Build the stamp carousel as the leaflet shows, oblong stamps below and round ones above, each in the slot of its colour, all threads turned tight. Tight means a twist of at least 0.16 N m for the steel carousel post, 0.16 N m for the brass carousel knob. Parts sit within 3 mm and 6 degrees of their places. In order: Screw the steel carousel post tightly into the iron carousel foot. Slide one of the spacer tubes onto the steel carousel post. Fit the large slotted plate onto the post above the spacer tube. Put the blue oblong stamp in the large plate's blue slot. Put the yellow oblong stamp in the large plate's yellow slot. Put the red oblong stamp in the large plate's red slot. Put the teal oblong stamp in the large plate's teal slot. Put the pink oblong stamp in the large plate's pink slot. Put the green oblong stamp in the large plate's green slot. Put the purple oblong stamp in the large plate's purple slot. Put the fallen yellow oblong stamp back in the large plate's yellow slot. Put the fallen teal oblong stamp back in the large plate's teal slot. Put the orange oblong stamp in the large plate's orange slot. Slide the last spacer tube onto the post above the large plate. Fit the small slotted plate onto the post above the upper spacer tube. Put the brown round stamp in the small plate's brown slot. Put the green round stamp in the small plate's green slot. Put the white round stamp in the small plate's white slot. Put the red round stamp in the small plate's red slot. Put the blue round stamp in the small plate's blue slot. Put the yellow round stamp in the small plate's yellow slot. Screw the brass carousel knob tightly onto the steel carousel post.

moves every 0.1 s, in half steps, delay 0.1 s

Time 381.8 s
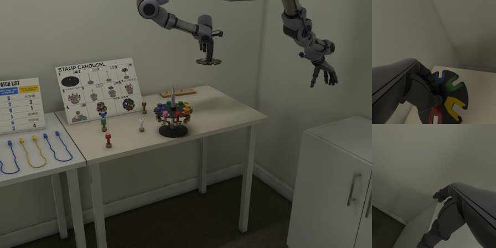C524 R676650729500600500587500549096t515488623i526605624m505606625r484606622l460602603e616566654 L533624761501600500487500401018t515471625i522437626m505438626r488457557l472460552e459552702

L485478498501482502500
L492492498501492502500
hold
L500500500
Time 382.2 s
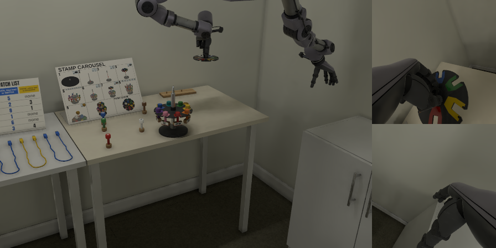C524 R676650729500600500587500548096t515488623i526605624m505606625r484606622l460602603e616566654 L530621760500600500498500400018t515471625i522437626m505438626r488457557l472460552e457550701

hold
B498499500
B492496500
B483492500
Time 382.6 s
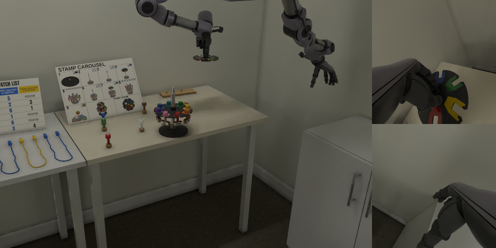C524 R676650729500600500587500548096t515488623i526605624m505606625r484606622l460602603e616566654 L529621760500600500498500400018t515471625i522437626m505438626r488457557l472460552e457550701

B474488500
B466485500
B459482500
B451479500
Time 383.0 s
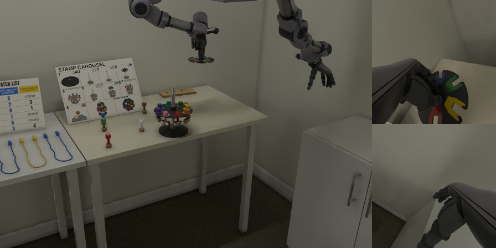C524 R668650719500600500587500548096t515488623i526605624m505606625r484606622l460602603e609566645 L522621749500600500498500400018t515471625i522437626m505438626r488457557l472460552e451550692

B446476500
B442473500
B439472500
B437472500
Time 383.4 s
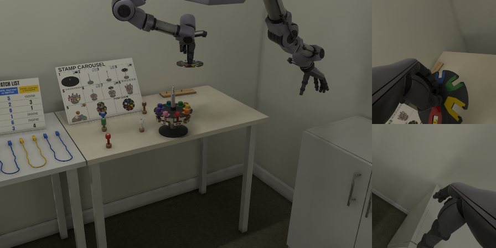C524 R653650698500600500587500548096t515488623i526605624m505606625r484606622l460602603e594566625 L506621728500600500498500400018t515471625i522437626m505438626r488457557l472460552e436550672

B437472500
B437472500
B439472500
B442474500
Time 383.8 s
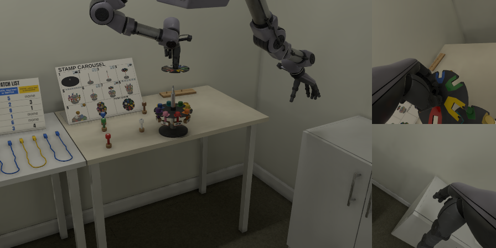C524 R634650674500600500587500548096t515488623i526605624m505606625r484606622l460602603e576566602 L488621704500600500498500400018t515471625i522437626m505438626r488457557l472460552e418550649

B447476500
B452478500
B458481500
B465484500
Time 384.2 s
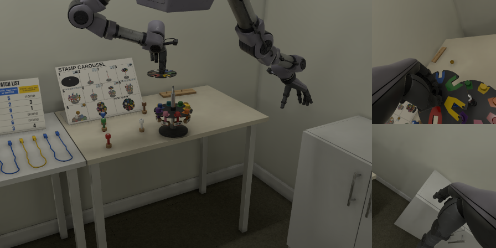C524 R620650654500600500587500548096t515488623i526605624m505606625r484606622l460602603e561566581 L473621684500600500498500400018t515471625i522437626m505438626r488457557l472460552e403550628

B474488500
B482492500
B491496500
hold
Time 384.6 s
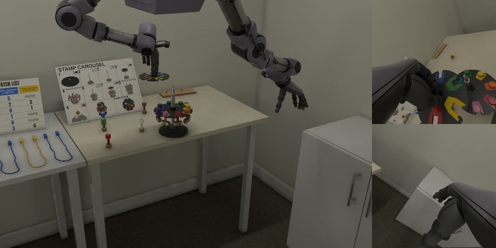C524 R613651645500600500587500548096t515488623i526605624m505606625r484606622l460602603e553566570 L466621675500600500498500400018t515471625i522437626m505438626r488457557l472460552e395550617

hold
hold
hold
L500500500500498500500
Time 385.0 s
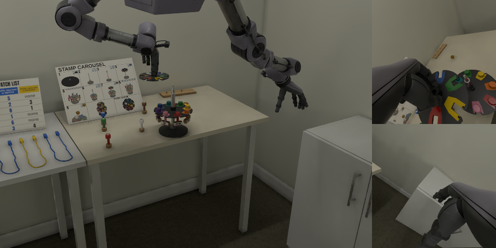C524 R613650645500600500587500548096t515488623i526605624m505606625r484606622l460602603e553566570 L466621675500600500498500400018t515471625i522437626m505438626r488457557l472460552e394550617

L500504500500490500500
L500508500500480500500
L499512498500468500500
L500514500500462500500
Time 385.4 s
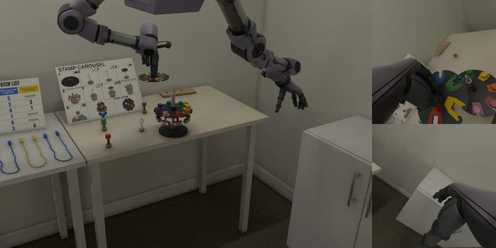C524 R613650645500600500587500548096t515488623i526605624m505606625r484606622l460602603e553566570 L466622675500600500508500400018t515471625i522437626m505438626r488457557l472460552e397553614

L500514500500462500500
L500514500500460500500
L500514500500460500500
L500514500501460502500
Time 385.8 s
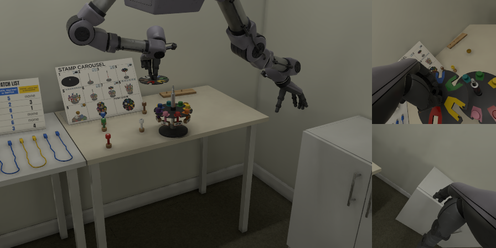C524 R613650645500600500587500548096t515488623i526605624m505606625r484606622l460602603e552566570 L466625675500600500537500407018t515471625i522437626m505438626r488457557l472460552e406562608

L500514500501460502500
L500516500500462500500
L500514500500462500500
L498514501498462501500
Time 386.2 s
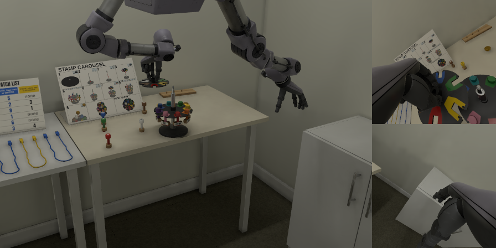C524 R613650645500600500587500548096t515488623i526605624m505606625r484606622l460602603e552566570 L466628675500600500562500422018t515471625i522437626m505438626r488457557l472460552e414569608

L500512500498466501500
L500508500500476500500
L500504500500488500500
hold
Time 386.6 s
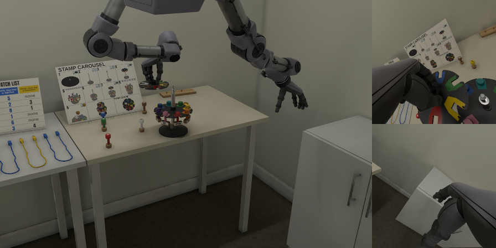C524 R613650645500600500587500548096t515488623i526605624m505606625r484606622l460602603e552566570 L466631675500600500578500437018t515471625i522437626m505438626r488457557l472460552e420573610

hold
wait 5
L501498502
hold
hold
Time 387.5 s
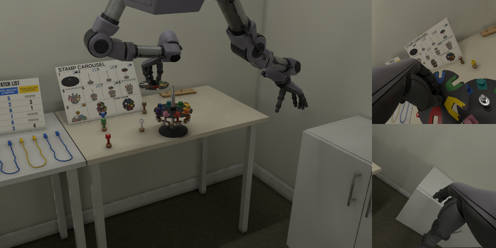C524 R613650645500600500587500548096t515488623i526605624m505606625r484606622l460602603e553566570 L466631675500600500578500437018t515471625i522437626m505438626r488457557l472460552e420574611

hold
L525502510
L553504520501502502500
L579504528501506502500
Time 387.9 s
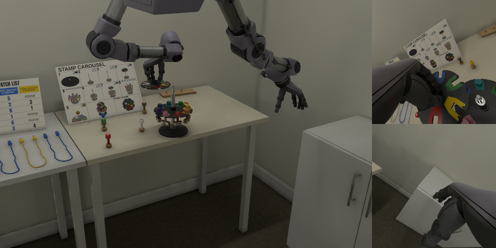C524 R613651645500600500587500549096t515488623i526605624m505606625r484606622l460602603e553566570 L470631677500600500578500437018t515471625i522437626m505438626r488457557l472460552e422575611

L587504532501506502500
L572506527502504499500
L552508519502504499500
L524514508
